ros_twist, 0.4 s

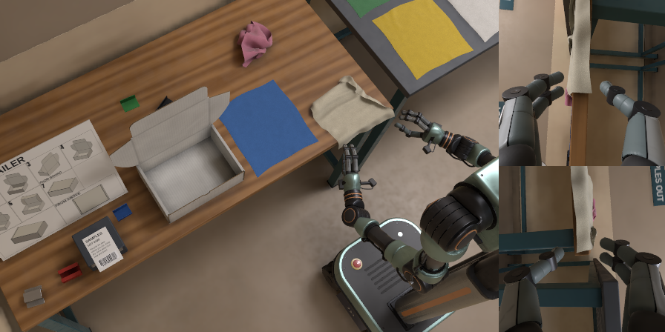R 445 -148 790, 87 49 -6, 7 -1 100, 50, tips 0 -34 146, 12 33 146, -12 33 147. L 452 92 788, 86 -50 -6, -6 0 -100, 50, tips 0 34 145, 12 -32 146, -12 -33 147. Base. Camera 75 860 2476, 28 -25 -93, -55 -83 6

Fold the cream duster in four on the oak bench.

right_twist: {linear: {x: 0.056, y: 0.030, z: -0.002}, angular: {x: 0.00, y: -0.08, z: 0.00}}
right_gripper: {position: 0.050}
right_thumb: {thumb_x: 0.000, thumb_y: 0.000, thumb_z: 0.000}
right_index: {index_x: 0.000, index_y: 0.000, index_z: 0.000}
right_middle: {middle_x: 0.000, middle_y: 0.000, middle_z: 0.000}
left_twist: {linear: {x: 0.056, y: -0.022, z: -0.002}, angular: {x: 0.00, y: -0.06, z: 0.00}}
left_gripper: {position: 0.050}
left_thumb: {thumb_x: 0.000, thumb_y: 0.000, thumb_z: 0.000}
left_index: {index_x: 0.000, index_y: 0.000, index_z: 0.000}
left_middle: {middle_x: 0.000, middle_y: 0.000, middle_z: 0.000}
cmd_vel: {linear: {x: 0.000, y: 0.000}, angular: {z: 0.000}}
